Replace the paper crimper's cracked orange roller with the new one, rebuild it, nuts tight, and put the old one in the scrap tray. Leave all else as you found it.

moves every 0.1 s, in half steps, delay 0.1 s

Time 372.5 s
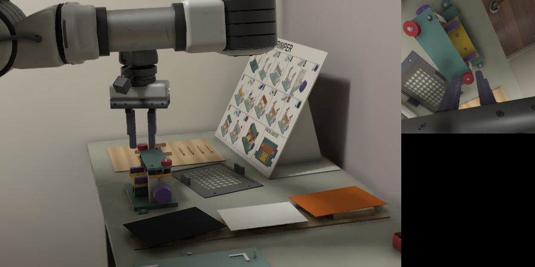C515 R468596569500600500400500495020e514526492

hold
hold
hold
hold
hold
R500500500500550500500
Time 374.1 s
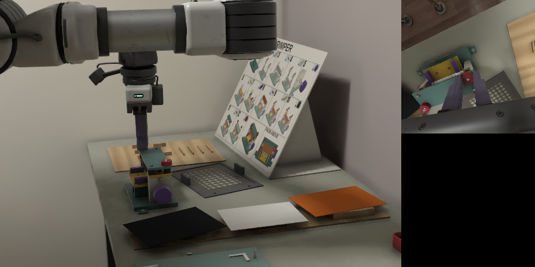C515 R468596569500600500517500599019e514529492

R500498500499626502500
R500498500499624502500
R500498500498624500500e500514500
R500498500498626500500
R500498500499626502500
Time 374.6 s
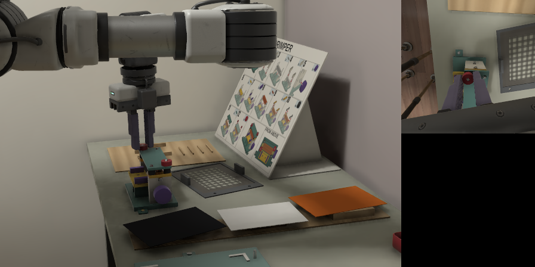C515 R468596569500600500596500528019e514532492

R500498500500626502500
R500498500500626500500
R500498500500626502500e499518496
R500498500500624502500
R502498500498624500500
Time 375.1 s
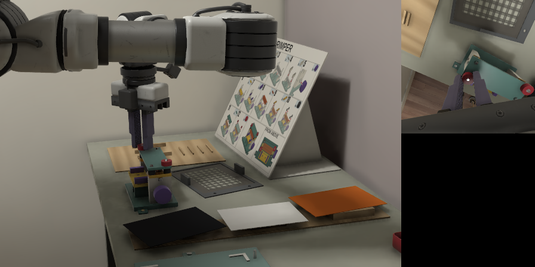C515 R468596569500600500567500425019e514535492

R502498500498626500500
R502498500500626500500e499518496
R502498500500626500510
R502498500498624500509
R502498500498616500500
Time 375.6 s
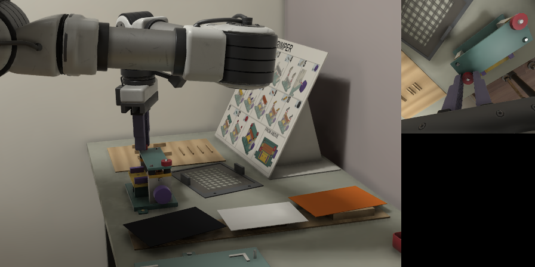C515 R468596569500600500462500408019e514539491

R502498500498576500500
hold
R498500500500504500500
R498500500500500500500
hold
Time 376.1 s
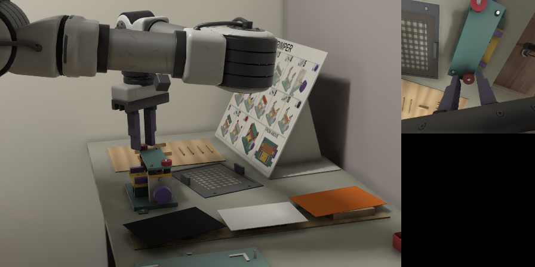C515 R468596569500600500433500426028e514539491

hold
R500502500500450500500
R500500500500400500500
R500500500502376500500
R500500500502376500500e501492498
R500500500500374500500
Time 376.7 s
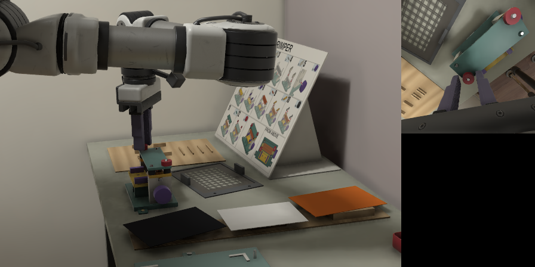C515 R468596569500600500494500400028e514537491

R500500500500374500500
R500500500502374500500
R500500498502376500500
R500500500502376500500
R500500500500374500500
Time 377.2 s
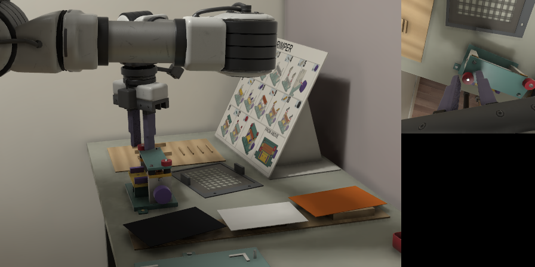C515 R468596569500600500587500451028e514533492

R500500500500374500500e500490502
R500500500502376500500
R500500500502376500500
R500498500500374500500
R500498500500374500500e500492502
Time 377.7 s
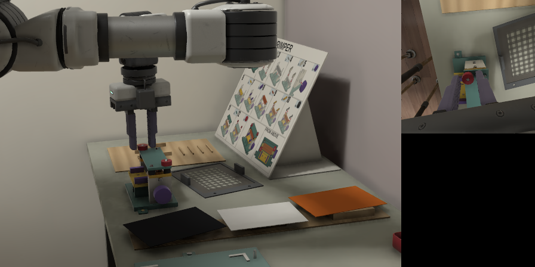C515 R468596569500600500582500558028e514530492

R500500500502376500500
R500500500502376500500
R500498500500374500500
R500500500500374500500
R500502500500376500500
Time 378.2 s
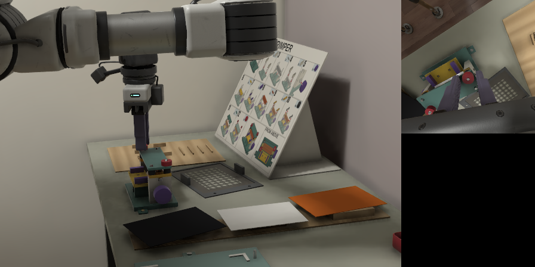C515 R468596569500600500483500599028e514527492

R500502500502376500500
R500500500502374500500
R500500500500374500500
R500500500500376498482
R500500500502376500500
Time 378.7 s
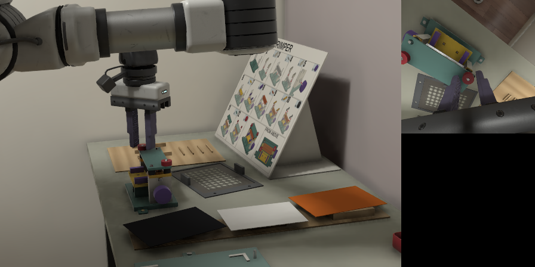C515 R468596569500600500404500528028e514526493

R500500500502382500500
R500500500500424500500
R500500500500470500500
hold
R500500500500500500500
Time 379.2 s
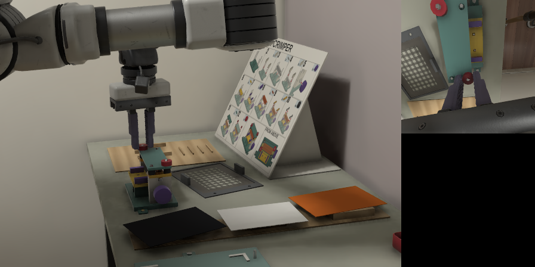C515 R468596569500600500408500462018e514525492

hold
hold
R500500500500550500500
R500500500500600500500
R500500500498624500500
R500500500498624500500
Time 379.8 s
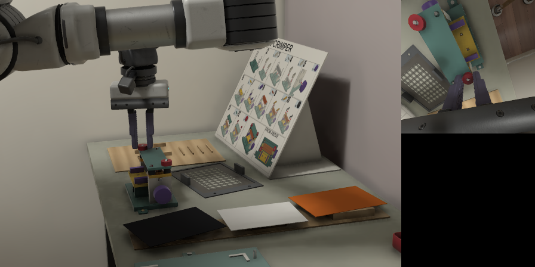C515 R468596569500600500400500506018e514525492

R500500500498624500500e501508498
R500500500500626500500
R500500500500626500500
R500500500498624500500
R500500500498624500500e500510502
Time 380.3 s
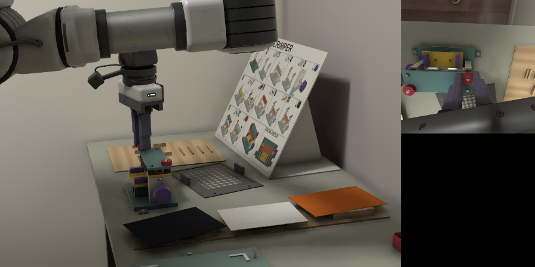C515 R468596569500600500472500596018e514525493

R500500500498626500500
R500500500498626500500
R500500500498626500500
R500500500499626502500
R500500500499624502500e500512500
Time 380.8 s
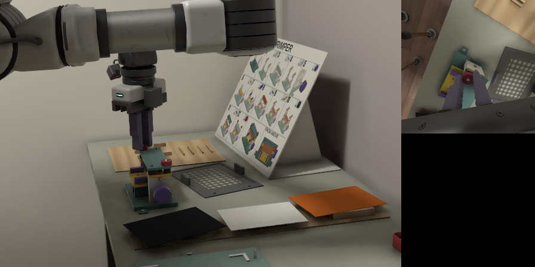C515 R468596569500600500575500566018e514527493

R500500500499624502500
R500500500499626502500
R500500500500626502500
R500500500500626500500
R500500500500624502500
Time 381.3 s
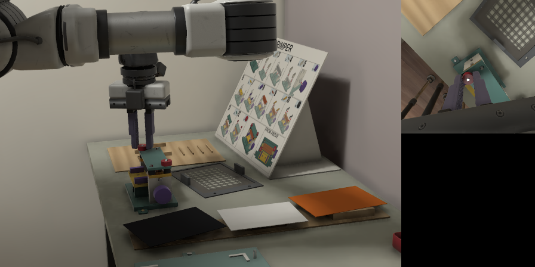C515 R468596569500600500592500462018e514528492

R500500500500624502500
R500500500498626500500e501514498
R500500500500626500500
R500500500500626500500
R500500500498624500510
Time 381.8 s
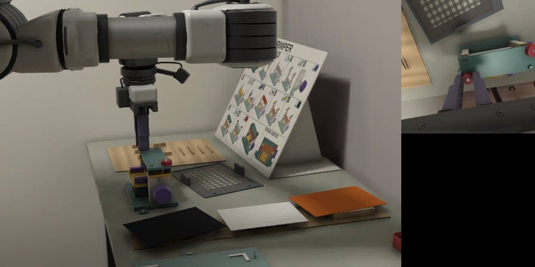C515 R468596569500600500505500400018e514531492

R500500500499624502500
R500500500500616502500
R500500500500576500500
R500500500498530500500
hold
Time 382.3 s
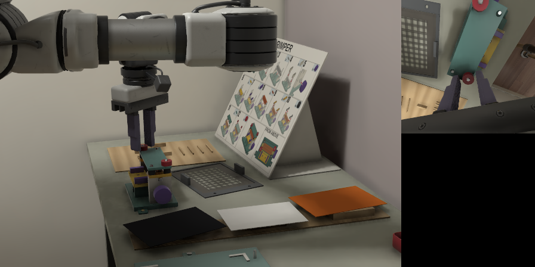C515 R468596569500600500434500425028e514532492

R500500500500500500500
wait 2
R500500500500450500500e500504500
R500500500500400500500
R500500500500376500500
R500500500500376500500
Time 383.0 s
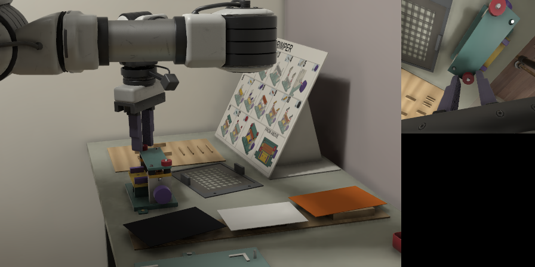C515 R468596569500600500472500404028e514532492

R500500500502376500500
R500500500502374500500
R500500500502374500500
R500500500500374500500
R500500500500376500500
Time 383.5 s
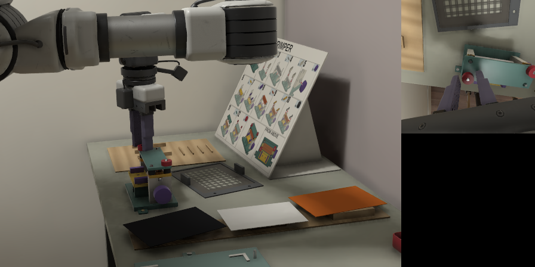C515 R468596569500600500575500433028e514529492

R500500500502376500500
R500500500502376500500e499500502
R500500500500374500500
R500500500500374500500
R500502500502374500500
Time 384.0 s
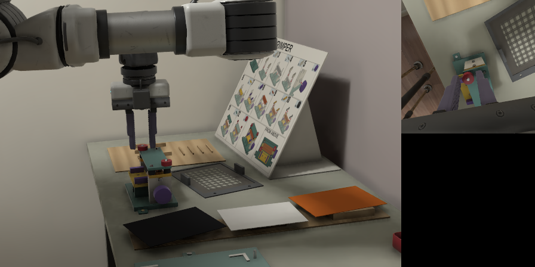C515 R468596569500600500592500538028e514527493

R500500500502376500500
R500500500500376500500e501498498
R500500500500374500500
R500500500500374500500
R500498500502376500500
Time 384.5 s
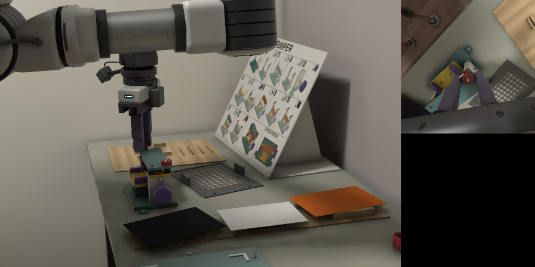C515 R468596569500600500506500600028e514526493

R500500500502376500500
R500500500502374500500
R500500500500374500500
R500500500500376500500
R500500500500376500481
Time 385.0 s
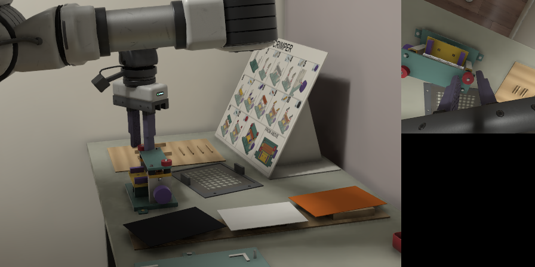C515 R468596569500600500419500558028e514525492

R500500500502374500500
R500500500502382500500
R500500500500424498500
R500500500500470498500
hold
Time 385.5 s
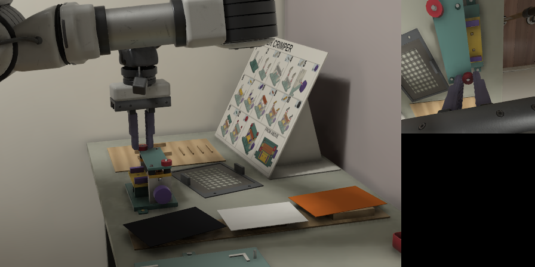C515 R468596569500600500407500462018e514524493

hold
hold
hold
R500500500500550500500e501508498
R500500500500600500500
R500500500500624500500
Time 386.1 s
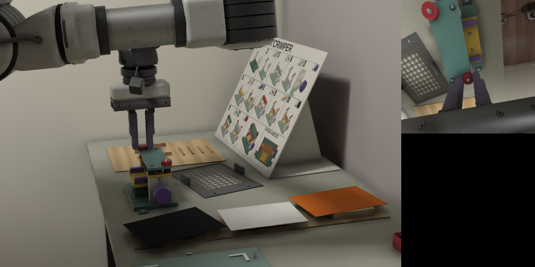C515 R468596569500600500400500495018e514525493

R500500500498624500500
R500500500498624500500
R500500500500626500500e500508500
R500500500500626500500
R500500500498626500500
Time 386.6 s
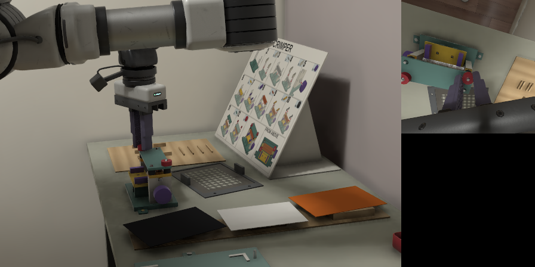C515 R468596569500600500452500588018e514526493

R500500500499624502500
R500500500500624502500
R500500500498626500500e501510498
R500500500498626500500
R500500500498626500500
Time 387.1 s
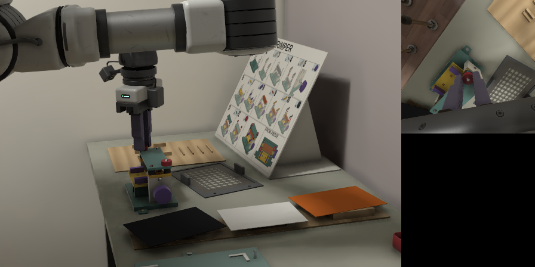C515 R468596569500600500558500581018e514527492

R500500500499624502500
R500500500499624502500e500512500
R500500500499626502500
R500500500500626502500
R500500500500626500500
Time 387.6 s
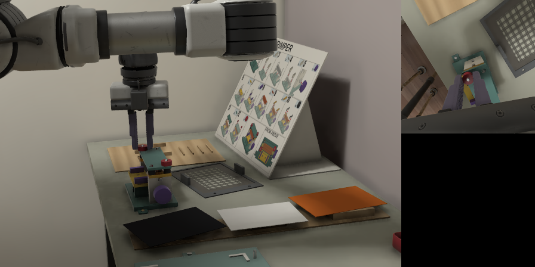C515 R468596569500600500599500483018e514528492

R500500500500626502500
R500500500500624502500
R500500500499624502500e501514496
R500500500499626502500
R500500500498626500500
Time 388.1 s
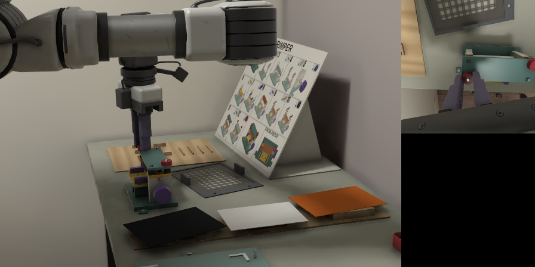C515 R468596569500600500538500408018e514530492

R500500500498624500510
R502500500498624500500e499514502
R502500500498618500500
R502500500498576500500
R500502500498530500500
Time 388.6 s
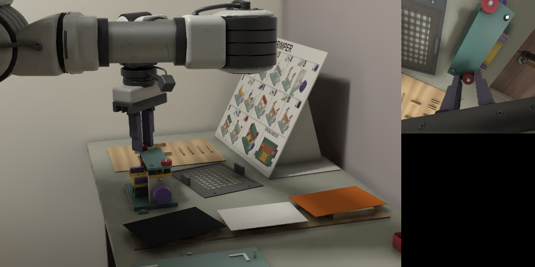C515 R468596569500600500438500422028e514533492

hold
R498500500500500500500
hold
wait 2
R500500500500450500500
R500500500500400500500
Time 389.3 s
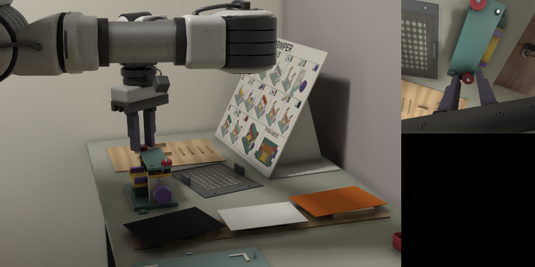C515 R468596570500600500435500424028e514533492

R500500500500376500500
R500500500502376500500
R500500500502376500500
R500500500500374500500
R500500500500374500500
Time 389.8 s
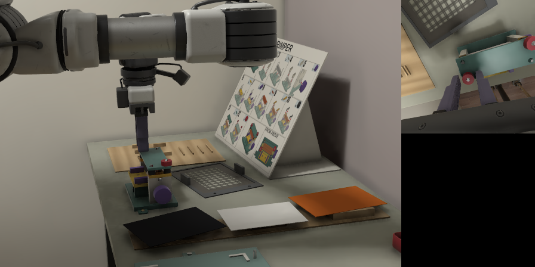C515 R468596569500600500538500407028e514530492

R500500500502374500500e501498498
R500500500502376500500
R500500500500376500500
R500500500500374500500
R500500500500374500500
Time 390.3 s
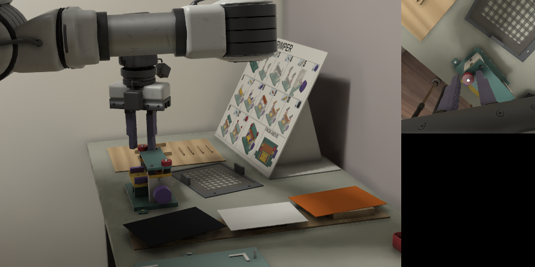C515 R468596569500600500600500494028e514528493

R500500500502376500500
R500500500502376500500
R500500500500374500500e501502498
R500500500500374500500
R500500500500376500500
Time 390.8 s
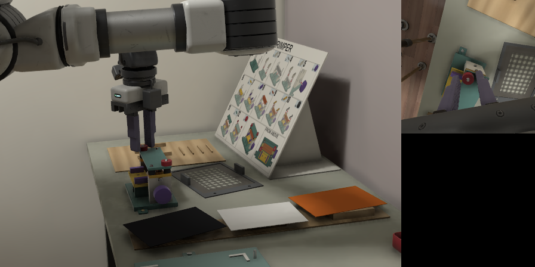C515 R468597569500600500548500587028e514527493

R500500500502376500500
R500500500502374500500
R500500500500374500500
R500500500500374500500
R500500500500376500500
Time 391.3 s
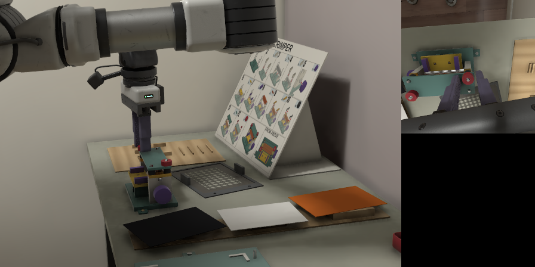C515 R468597569500600500442500582028e514525493

R500500500502376500500
R500500500502374500481
R500500500502374500500
R500500500500384498500
R500500500500426498500
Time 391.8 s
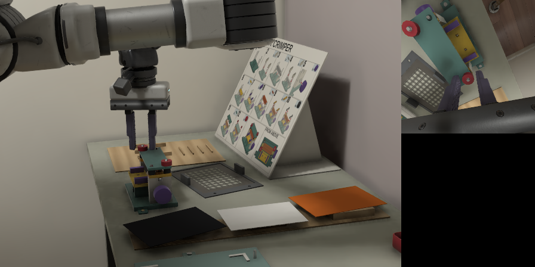C515 R468597569500600500401500484028e514524493

R500500500500470500500
hold
hold
hold
hold
R500500500500550500500e501508498
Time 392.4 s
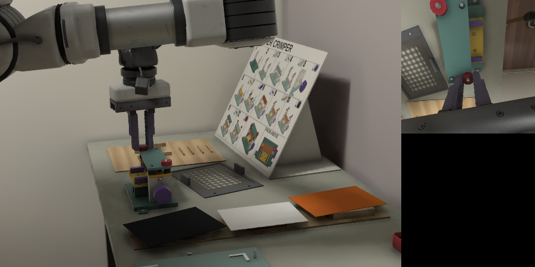C515 R468597569500600500407500462018e514524493

R500500500500600500500
R500500500500622500500
R500500500500624500500
R500500500498626500500
R500500500498626500500e500510502
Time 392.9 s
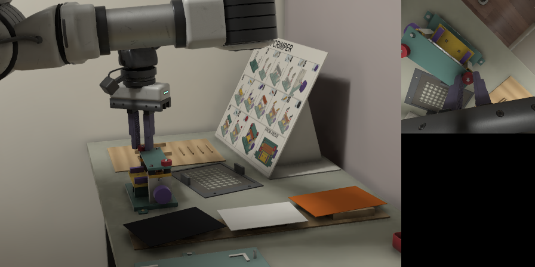C515 R468597569500600500419500558018e514525493

R500500500500624502500
R500500500500624502500
R500500500500626502500
R500500500500626502500
R500498500500626502500
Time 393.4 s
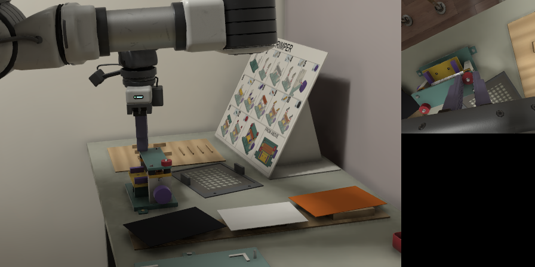C515 R468597569500600500517500599018e514526493

R500498500499626502500
R500498500498624500500e501510498
R500498500498624500500
R500498500498626500500
R500498500498626500500
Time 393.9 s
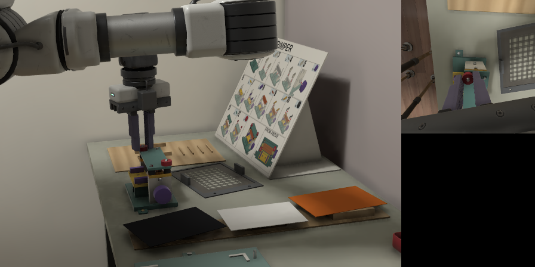C515 R468597569500600500596500528018e514528492

R500498500499626502500e500510500
R500498500499624502500
R500498500499624502500
R500498500499626502500
R500498500500626502500e498512500
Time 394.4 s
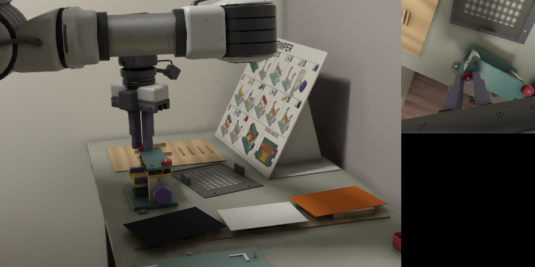C515 R468597569500600500567500426018e514529492

R500498500500626500500
R500498500500626500500
R502498500500624502510e499512496
R502498500500624502500
R502498500498618500500
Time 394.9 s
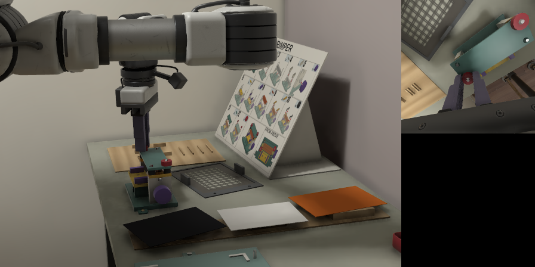C515 R468597569500600500473500404018e514532492

R502498500498576500500
R500498500500530500500
hold
hold
hold
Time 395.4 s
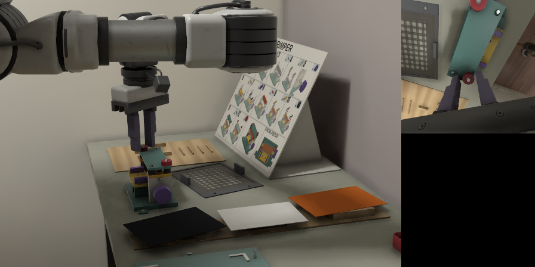C515 R468596569500600500433500425028e514533492

hold
R500500500500452500500
R500500500500402500500
R500500500500380500500
R500500500500378500500e501496498
R500500500500378500500
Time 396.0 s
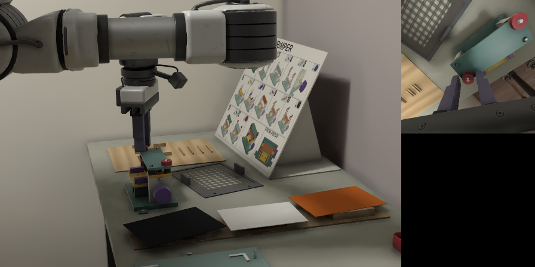C515 R468596569500600500504500400028e514531492

R500500500502378500500
R500500500502378500500
R500500500502378500500
R500500500500380500500e500498502
R500500500500380500482
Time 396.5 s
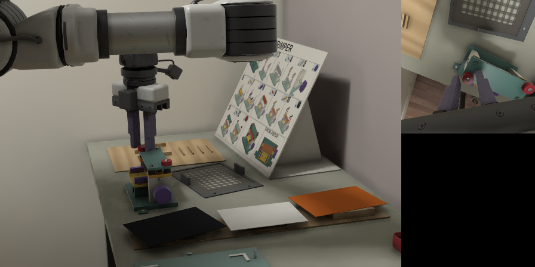C515 R468597569500600500590500457028e514529492

R500500500502378500500
R500498500502386500500
R500500500500426500500
R500500500500470500500
hold
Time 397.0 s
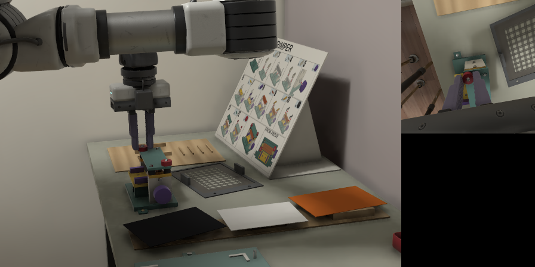C515 R468596569500600500595500532018e514528492

hold
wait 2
R500500500500542500500
R500500500500584500500
R500500500498604500500e502512500
R500500500498606500500
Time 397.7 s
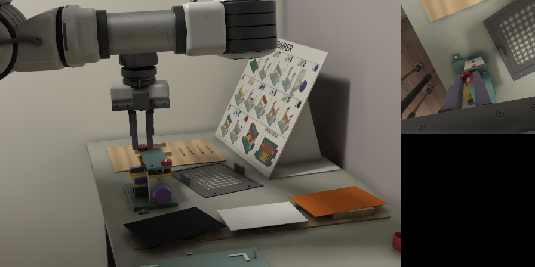C515 R468596569500600500600500495018e514528492

R500502500500606500500
R500502500500602500500
R500502500500580500500
R500500500500464500500
hold
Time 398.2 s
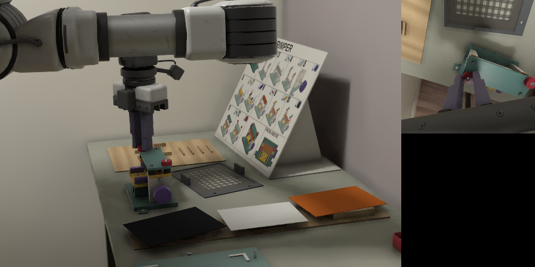C515 R468596569500600500569500428018e514529492

R500500500500464500500
hold
hold
R500500500500498500514
hold
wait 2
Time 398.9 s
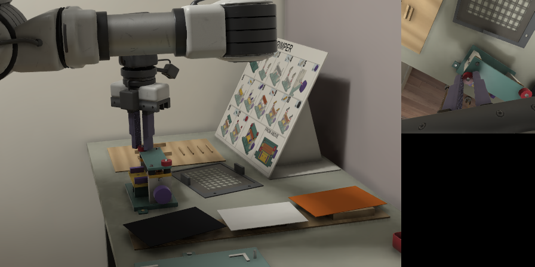C515 R468596569500600500586500448018e514529492

hold
hold
R500494500
R500482500
R500462500
R500440500
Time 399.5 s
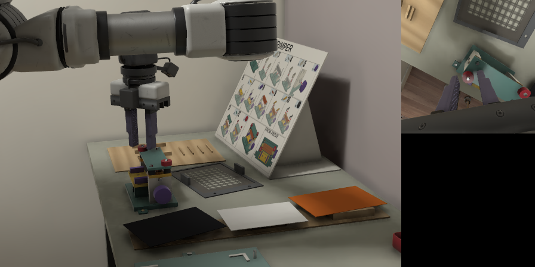C515 R468594569500600500586500449032e514527492

R500426498
R500422498e498470499
R500434500e498472499
R500452500e498476499
R500472500e498486500
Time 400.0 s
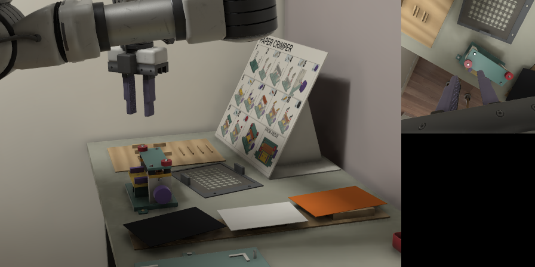C515 R468578569500600500586500449032e514520491

hold
hold
hold
R500500500
hold
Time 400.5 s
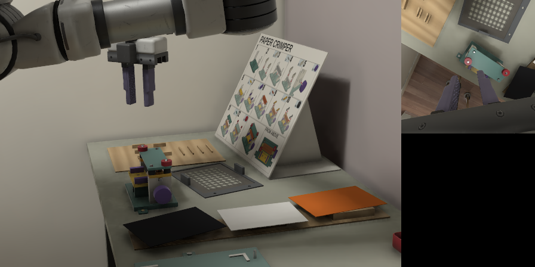C515 R468574569500600500586500449032e514518491

hold
hold
hold
hold
hold
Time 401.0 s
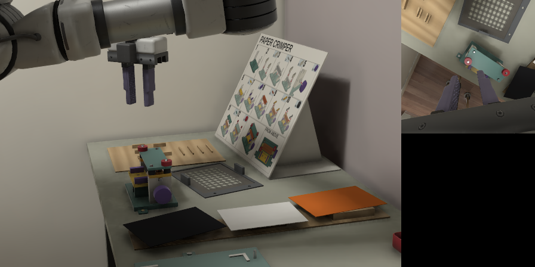C515 R468574569500600500586500449032e514518491

done
